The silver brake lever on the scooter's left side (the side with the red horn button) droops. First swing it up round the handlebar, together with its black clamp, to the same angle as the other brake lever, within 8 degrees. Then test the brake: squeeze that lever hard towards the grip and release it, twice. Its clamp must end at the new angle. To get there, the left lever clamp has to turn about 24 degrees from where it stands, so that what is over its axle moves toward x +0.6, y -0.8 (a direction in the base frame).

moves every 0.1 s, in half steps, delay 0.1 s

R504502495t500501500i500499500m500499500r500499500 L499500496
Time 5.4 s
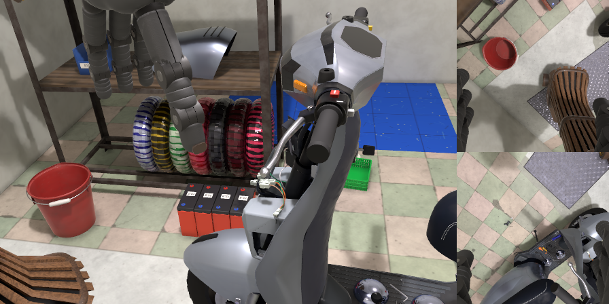C532 R479540339500600500447500585126t500425645i523574647m500574647r477574647e406508373 L350549618500600500554500416126t500576645i523426647m500426647r477426647e274462587

R506508505500498500500t500509500i500491500m500491500r500491500
R510514520499494498500t500512500i500488500m500488500r500488500
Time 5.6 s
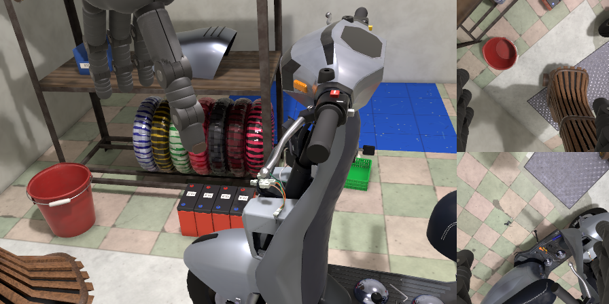C532 R479540339500600499447501585126t500425645i523573647m500573647r477573647e406508373 L350549618500600500554500416126t500576645i523426647m500426647r477426647e274462587

R517522540498488497500t500511499i500489499m500489499r500489499
R523532562495484496500t500508499i500490499m500490499r500490499
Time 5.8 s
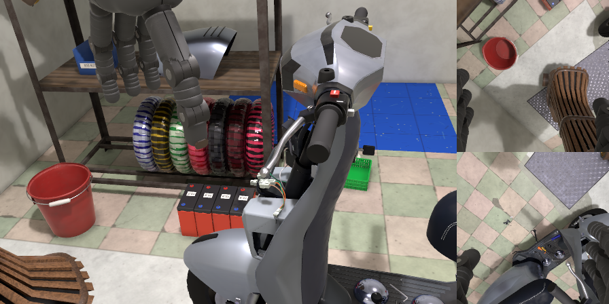C532 R480541342501600499445501583116t500432646i523565647m500565647r477565647e404510371 L350549618500600500554500416126t500576645i523426647m500426647r477426647e274462587

R527538574493482498500t500507500i500489500m500489500r500489500
R528540579494480502500t500506500i500488500m500488500r500488500
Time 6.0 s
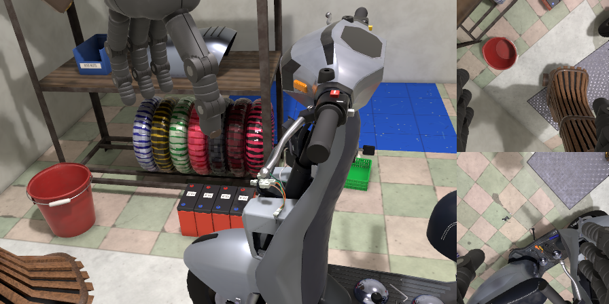C532 R483545351503600496439505579101t500438645i523558646m500558646r477558646e403516369 L350549618500600500554500416126t500576645i523426647m500426647r477426647e274462587

R528542579492480503500t500507500i500488500m500488500r500488500
R526544580492482499500t500507500i500488500m500488500r500488500
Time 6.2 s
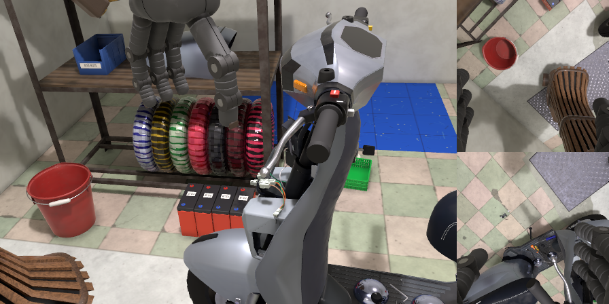C532 R486549359502600493433506574091t500442645i523550647m500550647r477550647e404519368 L350549618500600500554500416126t500576645i523426647m500426647r477426647e274462587

R528544579494480495500t500508499i500488500m500488500r500488500
R528546576492480493500t500509499i500488500m500488500r500488500
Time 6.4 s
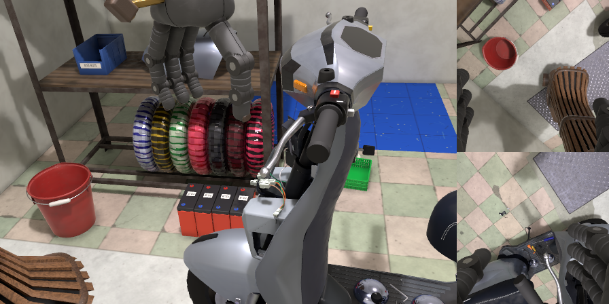C532 R489554369503599490428510569080t500445645i523543647m500543647r477543647e405520369 L350549618500600500554500416126t500576645i523426647m500426647r477426647e274462587

R527548574492480489500t500510500i500488500m500488500r500488500
R527552574492480486500t500511500i500488500m500488500r500488500
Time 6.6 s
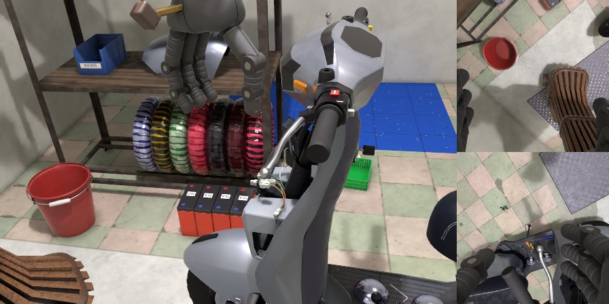C532 R493558377507599486423514562068t500450645i523536647m500536647r477536647e406519369 L350549618500600500554500416126t500576645i523426647m500426647r477426647e274462587

R528554569495478484500t500511500i500495500m500495500r500495500
R530556565494478482500t500511500i500495500m500495500r500495500
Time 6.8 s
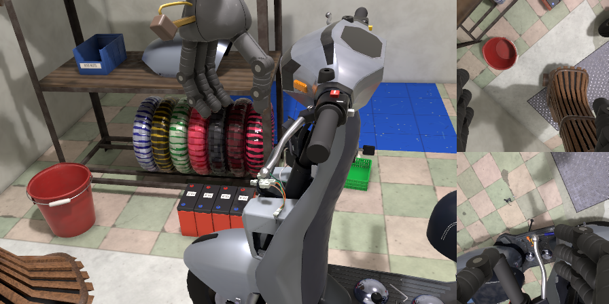C532 R496564386513598484420520556056t500456645i523529647m500529647r477529647e406521370 L350549618500600500554500416126t500576645i523426647m500426647r477426647e274462587

R531562559496478481500t500512500i500496500m500496500r500496500
R531566552496478481500t500512500 L499500496
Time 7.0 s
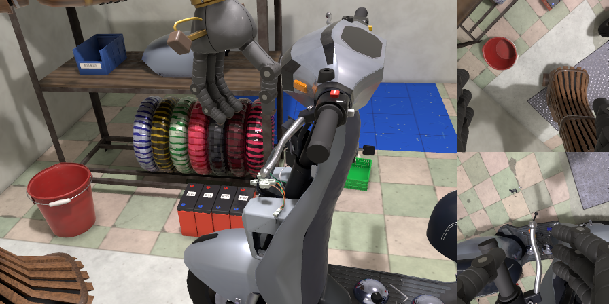C532 R500570393521596483417527548048t500462645i523528647m500528647r477528647e407522370 L350549618500600500553500415126t500576645i523426647m500426647r477426647e274462587

R532568536497480482500t500503500
R529564519498482487500t500513497i500491498m500491498r500491498
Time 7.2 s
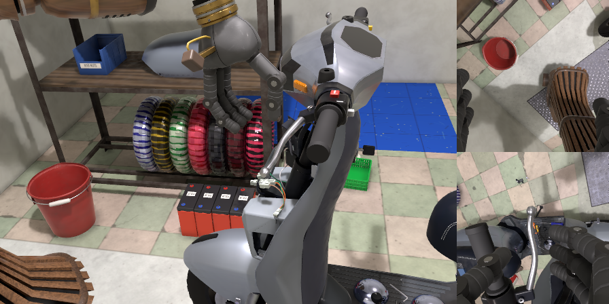C532 R504577399529594483415534541039t500469645i523525647m500525647r477525647e408522371 L350549618500600500553500415126t500576645i523426647m500426647r477426647e274462587

R526558505498486491500t500505500i500498500m500498500r500498500
R522550493501492492500t500505500i500499500m500499500r500499500
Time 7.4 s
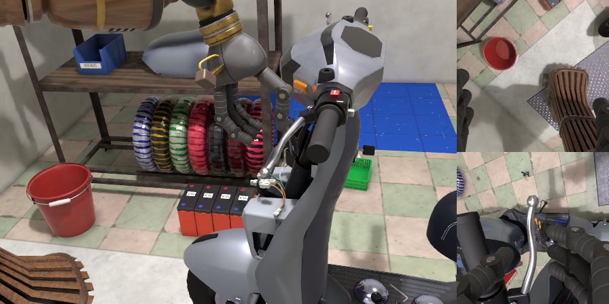C532 R507584401534593484414537535031t500473644i523521646m500521646r477521646e409522371 L350550618500600500554500416126t500576645i523426647m500426647r477426647e274462587

R519542489502498493500t500503501i500498501m500498501r500498501
R515536487504500495500t500505500
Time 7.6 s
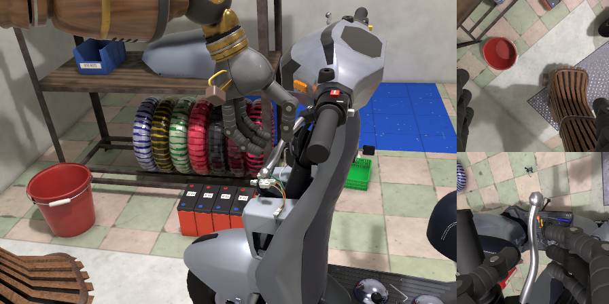C532 R509588401536592485414539534030t500474644i523522646m500522646r477522646e411521373 L350549618500600500554500416126t500576645i523426647m500426647r477426647e274462587

R513526488t500510500i500496500m500496500r500496500
R511522492t500505500i500495500m500495500r500495500
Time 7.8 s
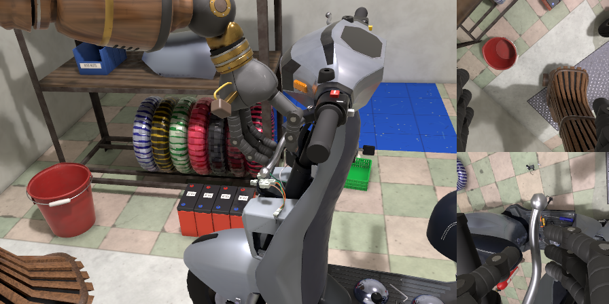C532 R511592400538591486415540534026t500476645i523520647m500520647r477520647e412520374 L350549618500600500554500416126t500576645i523426647m500426647r477426647e274462587

R508516494t500504500i500495500m500495500r500495500
R504512495t500504500i500495500m500495500r500495500
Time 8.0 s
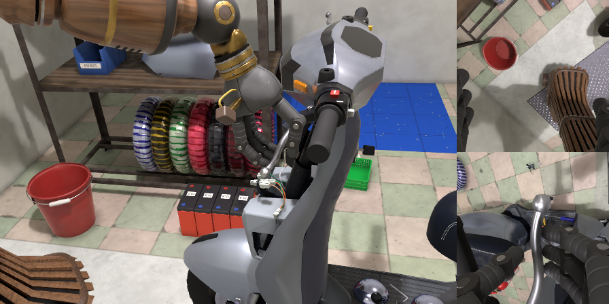C532 R513594399538591486415540534018t500481645i523517647m500517647r477517647e413518376 L350549618500600500554500416126t500576645i523426647m500426647r477426647e274462587

R501506494t500504500i500495500m500495500r500495500
Rt500504500i500495500m500495500r500495500
